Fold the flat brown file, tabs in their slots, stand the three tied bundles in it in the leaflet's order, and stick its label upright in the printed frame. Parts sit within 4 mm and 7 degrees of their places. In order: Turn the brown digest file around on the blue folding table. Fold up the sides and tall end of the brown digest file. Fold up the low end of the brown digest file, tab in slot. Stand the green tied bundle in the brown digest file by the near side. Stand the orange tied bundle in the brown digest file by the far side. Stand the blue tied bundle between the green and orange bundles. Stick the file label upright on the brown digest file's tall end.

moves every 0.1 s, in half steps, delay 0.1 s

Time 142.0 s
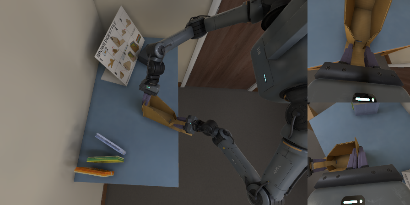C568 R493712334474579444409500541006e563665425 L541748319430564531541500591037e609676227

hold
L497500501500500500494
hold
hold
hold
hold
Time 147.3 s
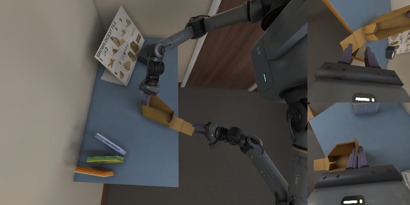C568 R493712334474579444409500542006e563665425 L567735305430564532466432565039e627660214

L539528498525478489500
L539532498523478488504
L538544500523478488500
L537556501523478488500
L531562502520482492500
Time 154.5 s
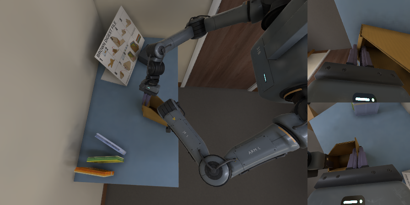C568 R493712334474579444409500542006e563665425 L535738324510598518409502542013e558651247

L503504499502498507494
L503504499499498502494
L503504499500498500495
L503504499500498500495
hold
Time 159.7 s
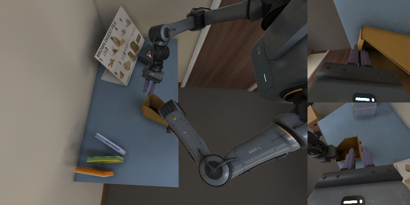C568 R498695343474579444409500542024e562661434 L535740324513598517409505542010e556650250

L502502501494502487500
L502504501493504483500e478488535
L504506499493504481500
L507506498492504480500e476488541
L508508501492504480500
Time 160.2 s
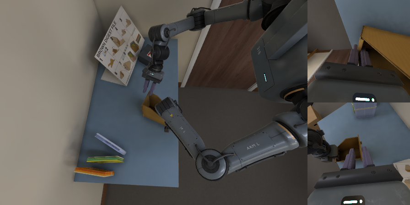C568 R498695343474579444409500542024e562661434 L534740324522597513411514543011e552647256

L506506500494504486500
hold
hold
hold
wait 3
L508504501498502493510e491490514
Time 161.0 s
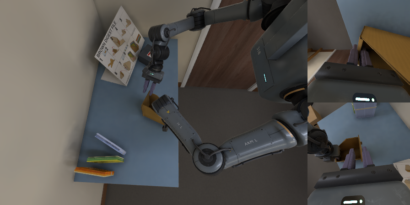C568 R497695343474579444409500542024e562661434 L534740324526596510412519544012e550646258

L508504501498502493507e489484513
L504500501502502501500e494484500
L503500505505500510500e504490482
L503500503506500513500
L499496502508498513500
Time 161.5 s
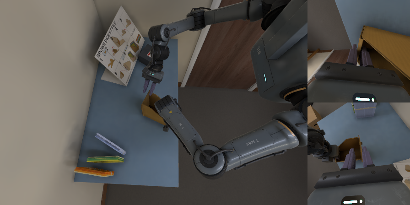C568 R498695343474579444409500542024e562661434 L535740324518597514411510544019e551643254

L497494501508496515500
L497496501505496512500e516510476
L499498502
L500500500502500501500
hold
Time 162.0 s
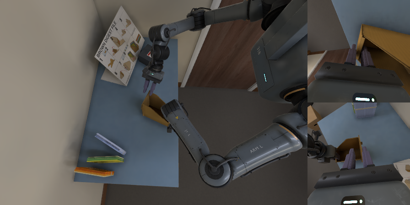C568 R498695343474579444409500542024e562661434 L534739325509598519409500542019e554644249

L501500498
hold
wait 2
L498500499500500500497
hold
hold
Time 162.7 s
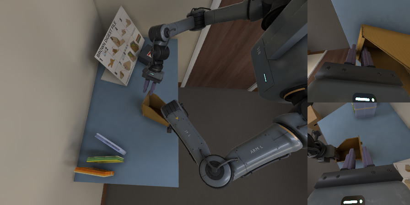C568 R498695343474579444409500542024e562661434 L534739325509598519409500542019e554644249

L500502500
L500508500500500500497
L500512500
L499512502499500502497
L500510500
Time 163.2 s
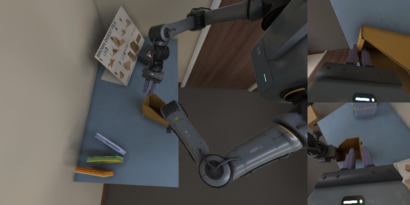C568 R498695343474579444409500542024e562661434 L534740325509598519409500542012e554645249

L502514501500500500497
L502516501
L502518501
L502520501
hold
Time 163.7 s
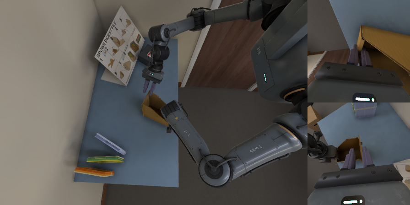C568 R498695343474579444409500542024e562661434 L534740325509598518409500542012e554645249

hold
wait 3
L502512501500500500505
L500502500501500498500
L502496501499502491500
L502490501495504484500
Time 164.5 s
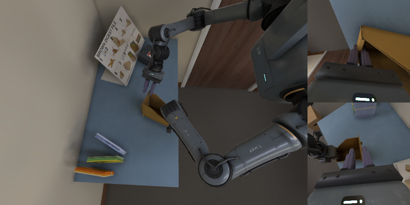C568 R498696343474579444409500542024e562661434 L534740324510598518409502542017e553645251

L500488500493504483500
L498492499492504485500
L503498499495504490500
hold
hold
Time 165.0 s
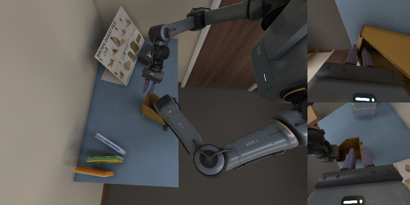C568 R498695343474579444409500542024e562661434 L534738325523597512412515545017e550644257

L498500499500498500483
L498500499
L500500500500500500500
hold
hold
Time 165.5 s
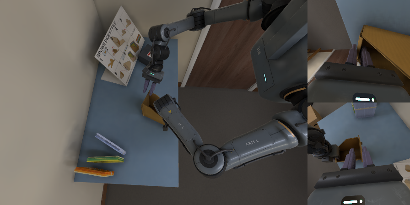C568 R498695343474579444409500542024e562661434 L534738324523597512412516544013e550644257

hold
hold
L503504499499500502500
L503504499503498505500
L503504499503496505500
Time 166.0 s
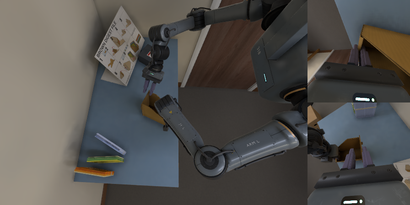C568 R498695343474579444409500542024e562661434 L534738325519597514411511545009e551644254

L503504499501498504500
L503506499
L503510499496500492500
L503512499494500487500
L503514499492502487500
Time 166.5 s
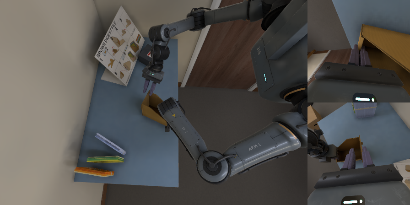C568 R498695343474579444409500542024e562661434 L534738325517597515411508544009e552644254

L504518499492502485500e485498535
L504520499492502485500e483496539
L504524499492504485500e485498539
L505526497494504486500e485500539
L505528497495504488500e490502532
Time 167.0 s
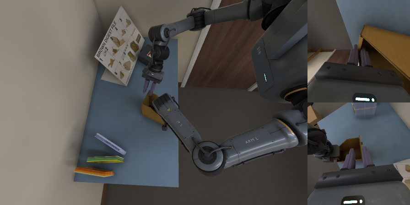C568 R498695343474579444409500542024e563661434 L534738325527596509413520545011e548641262

L504528499497502491500e490504530
L504528499498502493500
hold
hold
hold
hold
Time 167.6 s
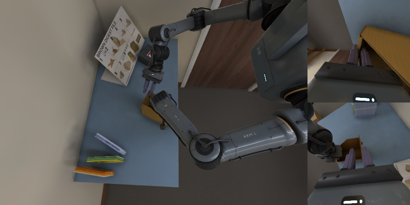C568 R498695343474579444409500542024e563661434 L534738325531595507414525545012e546640264

L504522501
L503514503501502498500e497498510
L503510505500502500500e496490507
L503504505502502501510e494486504
Le496494505
hold
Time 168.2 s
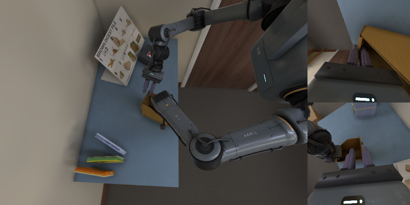C568 R498695343474579444409500542024e562661434 L534738325529595508414523546012e546637264

hold
L504502501
L502500501499500497500
L501500498500500500500
L500500500504498508500
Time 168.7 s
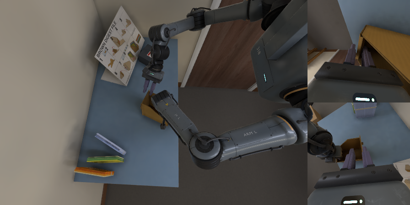C568 R498695343474579444409500542024e562661434 L534739325530595508414523546022e545637265

L500500500509496518500
L498500499510494522500
L498500499510494522500
L497500501509496518500
L499500502508498515500
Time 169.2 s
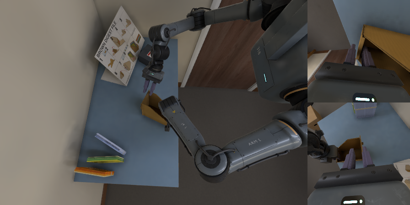C568 R498695343474579444409500542024e562661434 L534739325513598517410505543022e550637253

hold
L500500500501498503500
hold
hold
hold
L498490499
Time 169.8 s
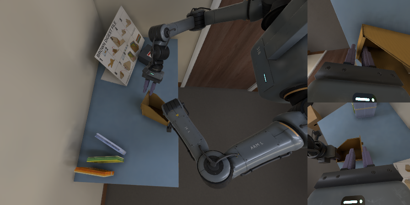C568 R498695343474579444409500542024e562661434 L534738325509598519409500542022e551638251

L498480499
L496474499
L499472497
L505478497
L509486497
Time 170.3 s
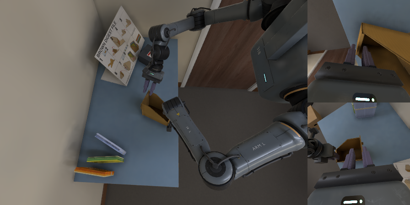C568 R498695343474579444409500542024e562661434 L533732325509598519409500542022e551634249

L510496495
L510504495
L507510498
L503514499
L500516500
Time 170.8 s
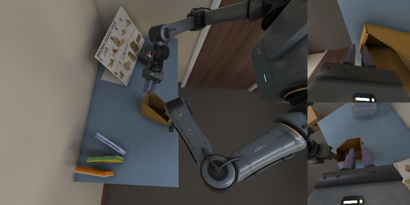C568 R498695343474579444409500542024e562661434 L536733324509598519409500542022e552635248

L500514500
L503516499
L503518499
L503518499
hold
L503512499
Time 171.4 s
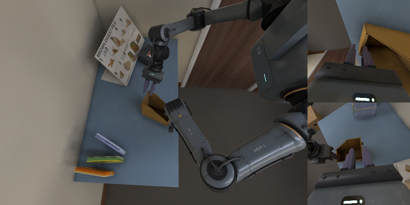C568 R498695343474579444409500542024e562661434 L535734324508598519409499542022e552636248

L503504499
L503496499
L500488500
L495486503
L490490505e493488508
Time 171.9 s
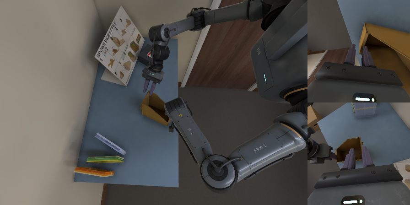C568 R498695343474579444409500542024e562661434 L535732324509598519409500542022e552635248

L487498506
L487506506
L492518504
L497526501
L500530500
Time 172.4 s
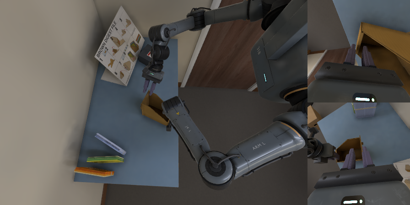C568 R498695343474579444409500542024e562661434 L533735325509598519409500542022e551635250

L500528500
L500518500
hold
hold
hold
hold
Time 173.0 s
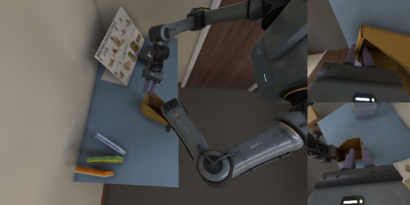C568 R498695343474579444409500542024e562661434 L533739325509598519409500542022e551638251

R499500502
R501500504 L501500504 B500502500
R501500511 L501500511 B500505500
R502500513 L501500515 B500508500
R501500517 L501500517 B500509500
R500500521 L502500521 B500511500
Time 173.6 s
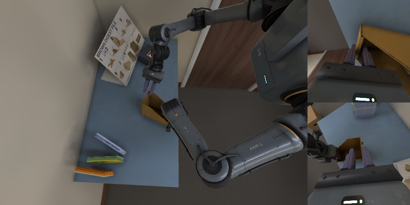C568 R498695344474579444409500542024e563661434 L533738326509598519409500542022e550638251

R500500525 L502500526 B500513500
R502500526 L502500526 B500514500
R502500528 L502500528 B500514500
R500500532 L500500532 B500515500
R503500530 L500500532 B500515500
